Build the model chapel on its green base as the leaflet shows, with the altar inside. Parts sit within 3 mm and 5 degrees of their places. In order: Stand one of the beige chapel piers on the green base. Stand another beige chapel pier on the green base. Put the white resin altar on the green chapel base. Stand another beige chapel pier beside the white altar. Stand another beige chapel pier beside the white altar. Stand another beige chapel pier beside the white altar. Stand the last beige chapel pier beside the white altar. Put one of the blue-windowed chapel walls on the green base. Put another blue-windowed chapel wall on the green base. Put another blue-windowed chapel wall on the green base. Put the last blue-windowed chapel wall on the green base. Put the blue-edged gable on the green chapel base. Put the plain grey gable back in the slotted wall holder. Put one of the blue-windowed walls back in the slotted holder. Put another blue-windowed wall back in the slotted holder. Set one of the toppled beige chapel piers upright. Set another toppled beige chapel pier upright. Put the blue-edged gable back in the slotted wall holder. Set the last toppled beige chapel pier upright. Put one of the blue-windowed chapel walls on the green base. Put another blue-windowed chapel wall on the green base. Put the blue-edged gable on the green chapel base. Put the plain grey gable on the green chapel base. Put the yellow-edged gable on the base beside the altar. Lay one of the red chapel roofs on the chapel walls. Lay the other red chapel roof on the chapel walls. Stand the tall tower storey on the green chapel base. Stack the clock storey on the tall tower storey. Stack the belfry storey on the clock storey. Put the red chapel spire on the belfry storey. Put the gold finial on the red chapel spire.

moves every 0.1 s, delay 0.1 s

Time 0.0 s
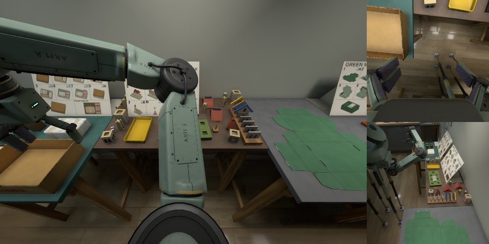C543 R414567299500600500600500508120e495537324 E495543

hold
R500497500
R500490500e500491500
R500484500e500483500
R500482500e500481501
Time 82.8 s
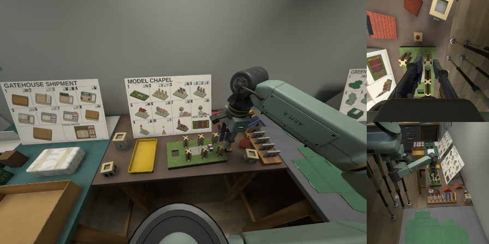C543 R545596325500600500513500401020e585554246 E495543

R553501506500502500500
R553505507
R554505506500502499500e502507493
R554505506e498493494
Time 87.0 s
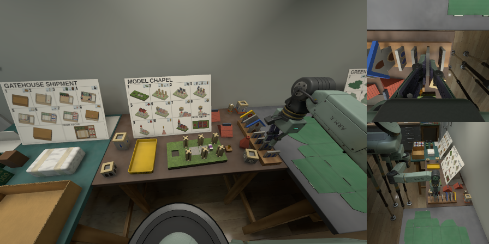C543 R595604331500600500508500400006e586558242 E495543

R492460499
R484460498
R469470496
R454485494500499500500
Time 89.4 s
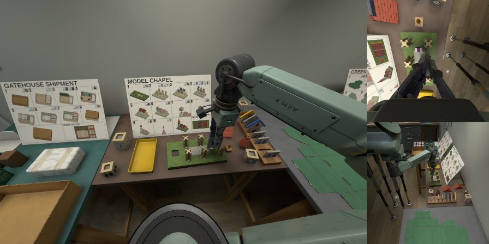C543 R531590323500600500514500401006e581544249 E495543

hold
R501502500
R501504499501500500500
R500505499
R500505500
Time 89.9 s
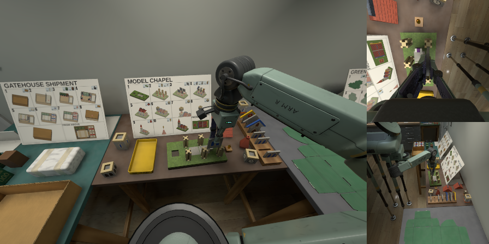C543 R532591323500600501514501401006e582544249 E495543

R500505500
R500506500
R500511500
R500516500
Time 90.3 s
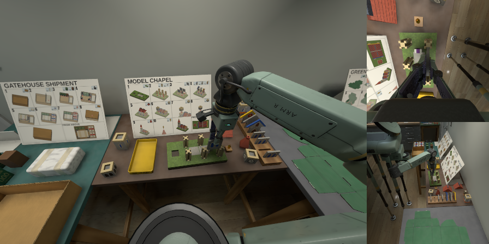C543 R532593323500600501514501401006e582546248 E495543

R500519500
R500520500
R500518500
R500517500
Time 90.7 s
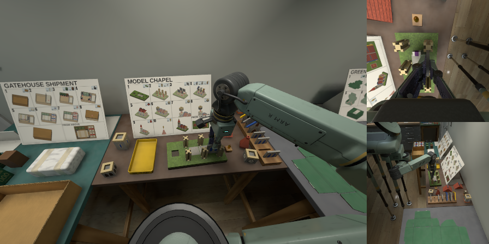C543 R532601323500600501514501401006e583549249 E495543

R500512500
R500508500
R500504500
hold
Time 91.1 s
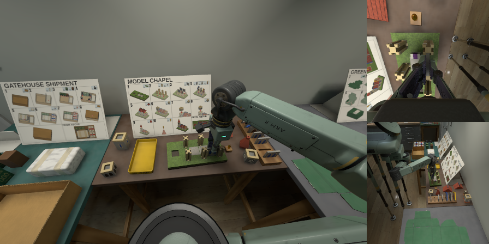C543 R532606323500600501514501401006e584551249 E495543

hold
R500501500500501500510
hold
R500500500
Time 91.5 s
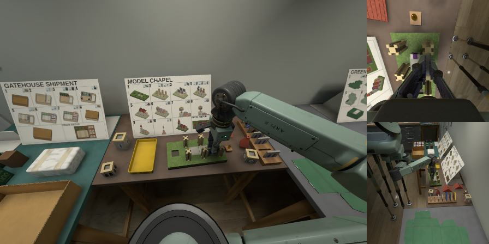C543 R532606323500600501513501401009e584551249 E495543

hold
R500496500
R500491500
R503482501e496489498
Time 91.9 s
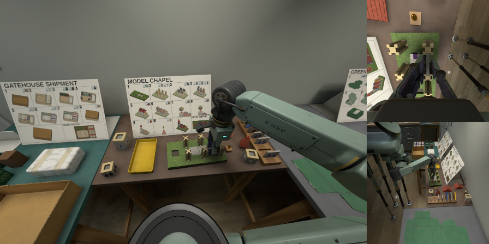C543 R532605323500600501513501401016e584551249 E495543

R507471502
R519473505500500500503
R537485510
R551498514499501500500
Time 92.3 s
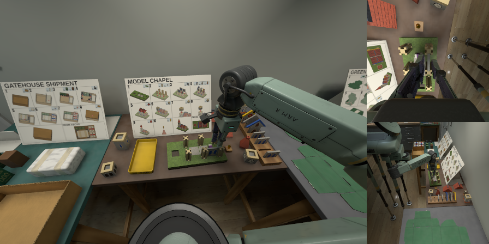C543 R537595324500600501513501401018e583547247 E495543

R556503515
R555504515500502499500
R556505515500502499500
R555505515
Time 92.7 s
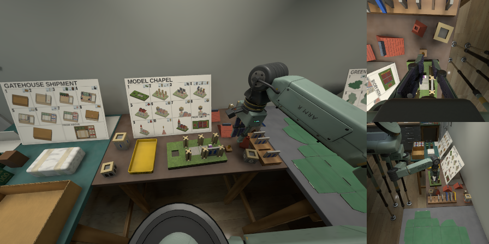C543 R560596330500600500511500401019e585552245 E495543

R555505515500501499500
R555504515
R552505514500501499500
R544507512
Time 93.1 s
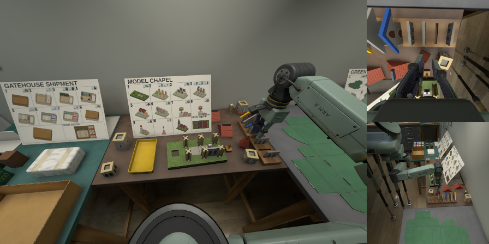C543 R582598336499600500510500400019e586556247 E495543

R531509509501501499500
R517510506
R508509503
R504507502
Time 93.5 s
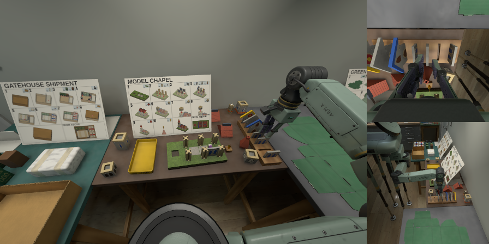C543 R594601339500600500509500400019e586558251 E495543

R502505500
R500503500
R500502500
hold
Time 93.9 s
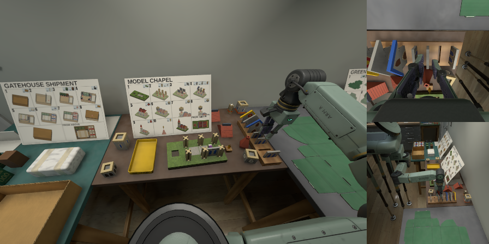C543 R594603339500600500508500400019e586559251 E495543

hold
hold
R500505500
R500511501
R500516501
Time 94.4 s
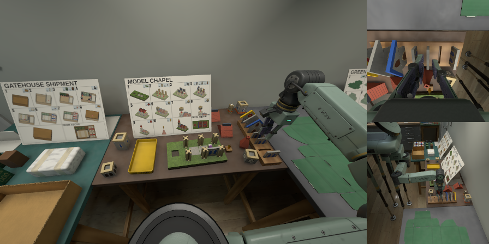C543 R594605340500600500508500400019e586560251 E495543

R500516501
R500512500
R500506500
R500502500
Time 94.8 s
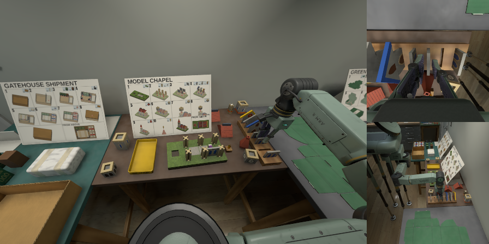C543 R594610340500600500508500400019e587563250 E495543

hold
R500500500500500500481
hold
hold
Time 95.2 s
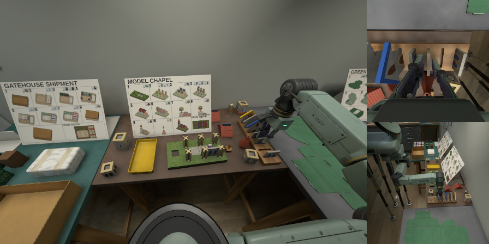C543 R594610340500600500508500400017e587563250 E495543

hold
hold
hold
hold
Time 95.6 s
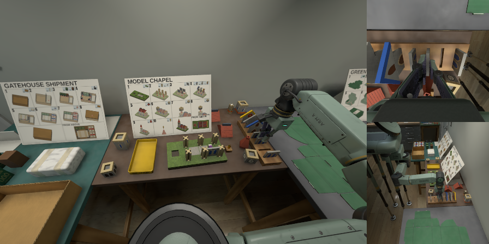C543 R594610340500600500508500400006e587563250 E495543

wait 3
R500496500
R500491500
R500486500
R500483500
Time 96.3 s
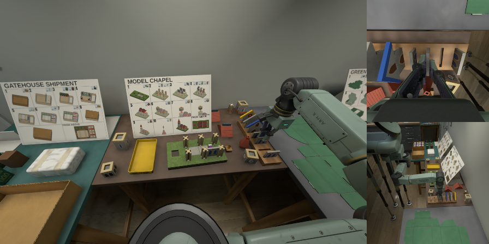C543 R594609340500600500508500400006e587562251 E495543

R500476500
R499468500
R492460500
R481459500
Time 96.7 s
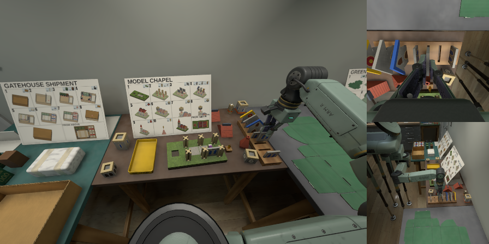C543 R594599340500600501508501400006e586557251 E495543

R465471500
R453486500499499500500e495486501
R447495500e496489502
R445496500500498501500e496491505
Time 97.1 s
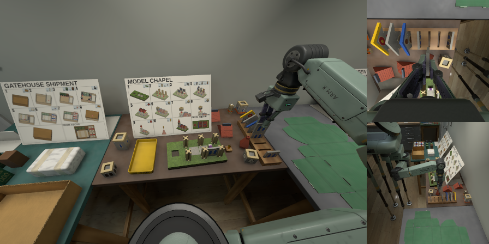C543 R581587340501600500509500400006e583550253 E495543

R444496500
R444497500500499501500
R445497500499499501500
R445497501
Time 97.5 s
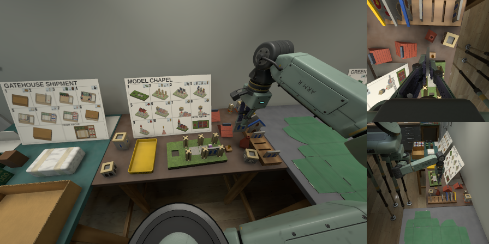C543 R559585340501600501511500401006e582546255 E495543

R447497501500498501500e494495520
R452498500e497504523
R463503500e499508520
R474508500
